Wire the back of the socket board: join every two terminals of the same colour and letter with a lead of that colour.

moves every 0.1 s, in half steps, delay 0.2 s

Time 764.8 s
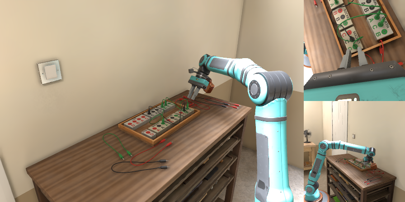C525 R553638555456583466439501579020

R485542485
R486534489
R489524490
hold
hold
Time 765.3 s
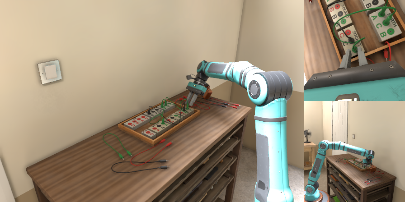C525 R550646553456583466439501579020

hold
R501498497
hold
hold
R499498498500500500480
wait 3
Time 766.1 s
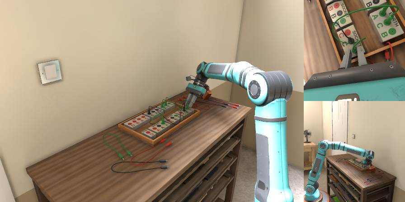C525 R550647553456583466439501579010

hold
R499500498501500502500
R499506498
R499514498
R499520498
R499522498
R499518498
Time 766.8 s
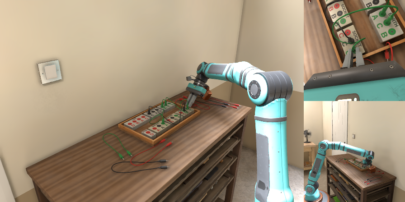C525 R550647553454582466439499579010

R499504498
R499498498
R499494498
hold
hold
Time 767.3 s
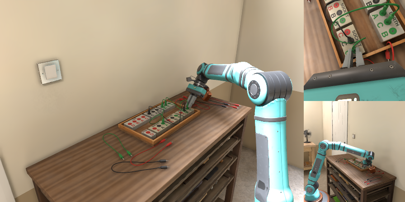C525 R550648553455582465439501579010

R501494497503500501510
R501494497503500501508
hold
R498496496500500500500
R499494498
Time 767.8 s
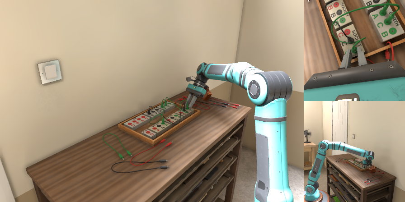C525 R550648553455583466439500579018

R506478504501502497500
R517456510504508494500
R536424522511524484500
R555404531517542473500
R583420536522556460500
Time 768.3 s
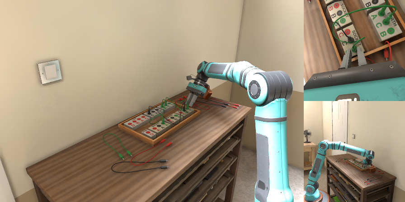C525 R553642555457585470443500582018

R609458535523560448500
R628504538522552440500
R630534539519540437500
R599564531514522448500
R561582519510510463500
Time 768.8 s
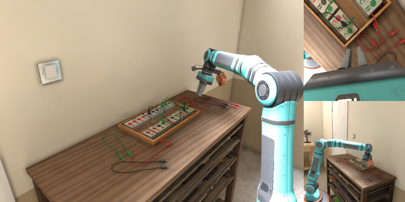C525 R575634563483599496478500597018

R525578507504502479500
R509558500
R504530498500500496500
R501512497
hold
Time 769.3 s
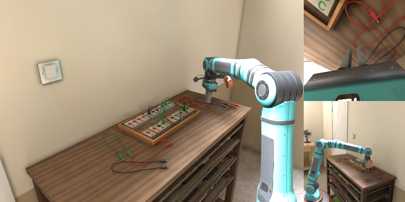C525 R582648566500600500482500598018

hold
hold
R499512498
R499528498
R499544498
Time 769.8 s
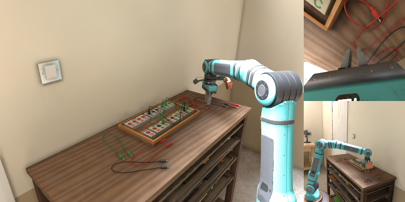C525 R582650566500600500482500598018

R498548496
R498540496
R498528496
R499514498
hold
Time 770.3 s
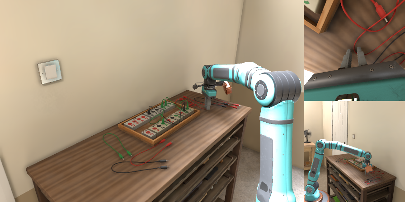C525 R582659566500600500482500598018

hold
hold
R499498498500500500482
hold
hold
hold
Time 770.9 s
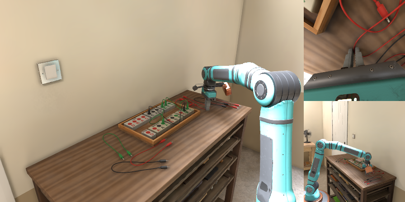C525 R582659566500600500482500598001

R500486496503502501500
R502468495505502502500
R506430489511502504500
R514390481517502504500
R522360471516502502500
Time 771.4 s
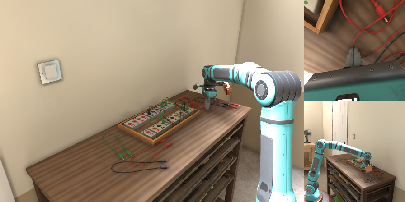C525 R583655565499600502483498598001

R530344459504500500500
R537342449486498497500
R542344442465498495500
R544342441458498494500
R540340448463498496500
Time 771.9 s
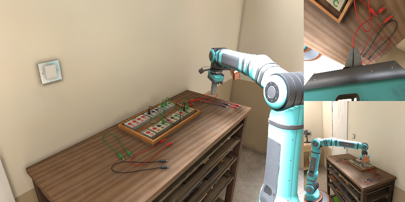C525 R589624557499600501483499599001

R530336459484498498500
R521332469504500500500
R514330477522500501500
R509332485532500503500
R502344490532500503500
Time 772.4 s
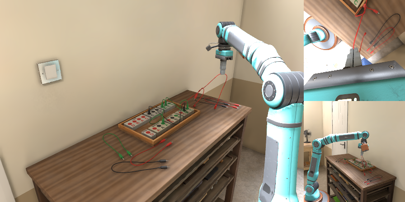C525 R596586549500600495482505598001

R502364495530500504500
R500400496521500504500
R501442497
R499476498504500500500
hold
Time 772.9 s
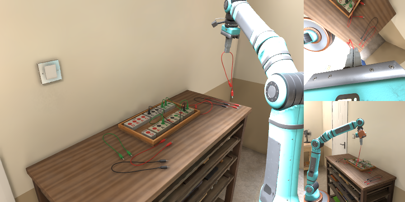C525 R596564548498599511482488598001

hold
hold
hold
hold
R498498496
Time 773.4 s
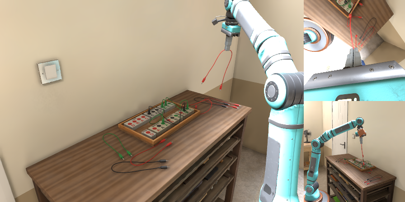C525 R596564548498599512482488598001

hold
hold
R500498496
hold
hold
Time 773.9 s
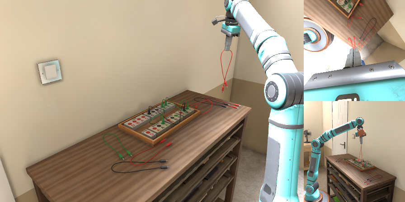C525 R596564548498599512482488598001

R498498496
hold
hold
hold
hold
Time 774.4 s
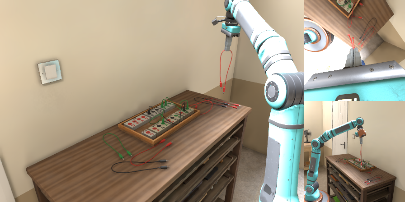C525 R596564548498599512482488598001

hold
hold
hold
hold
hold
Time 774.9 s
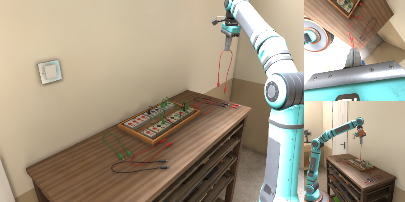C525 R596564548498599512482488598001

hold
hold
hold
hold
hold
